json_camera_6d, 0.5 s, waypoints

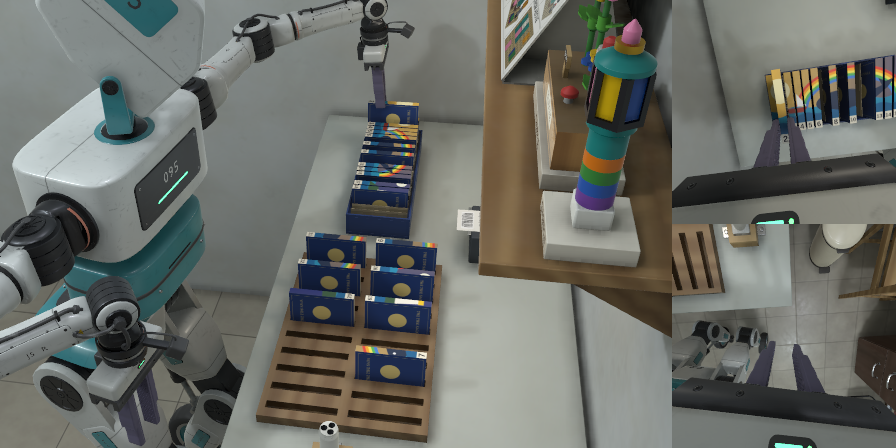R -296 312 1244, 1 79 62, -36 58 -73, 32. L 115 -316 2072, 12 79 60, -15 61 -78, 14. Base. Camera 1191, -1 -79 -62
{"right": {"position": [-0.296, 0.312, 1.244], "rotation": [0.933, 0.213, -0.291, -0.360, 0.580, -0.731], "gripper": 0.032}, "left": {"position": [0.115, -0.316, 2.072], "rotation": [0.981, 0.003, -0.192, -0.154, 0.613, -0.775], "gripper": 0.014}, "base": [0.000, 0.000, 0.000]}

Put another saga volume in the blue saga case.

{"right": {"position": [-0.296, 0.312, 1.244], "rotation": [0.933, 0.212, -0.291, -0.360, 0.581, -0.730], "gripper": 0.032}, "left": {"position": [0.115, -0.305, 2.081], "rotation": [0.981, 0.003, -0.193, -0.154, 0.613, -0.775], "gripper": 0.000}, "base": [0.000, 0.000, 0.000]}
